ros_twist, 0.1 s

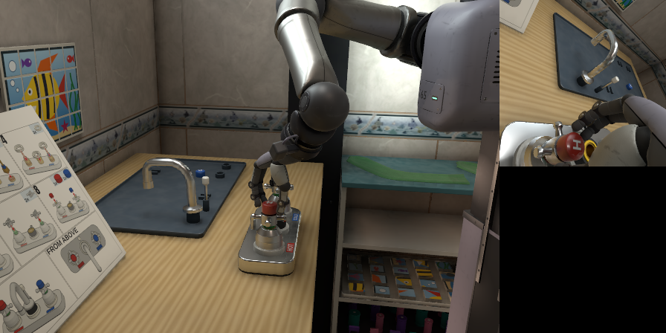R 419 66 110, 0 1 -100, 51 -86 0, 36, tips 13 15 104, 20 63 105, 5 64 105, -8 34 54. Base. Camera 544 784 396, -12 -95 -29, -99 12 1

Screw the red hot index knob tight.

twist: {linear: {x: -0.004, y: 0.008, z: 0.003}, angular: {x: 0.01, y: 0.00, z: 2.12}}
gripper: {position: 0.036}
thumb: {thumb_x: 0.000, thumb_y: 0.000, thumb_z: 0.000}
index: {index_x: 0.000, index_y: 0.000, index_z: 0.000}
middle: {middle_x: 0.000, middle_y: 0.000, middle_z: 0.000}
ring: {ring_x: 0.000, ring_y: 0.000, ring_z: 0.000}
cmd_vel: {linear: {x: 0.000, y: 0.000}, angular: {z: 0.00}}
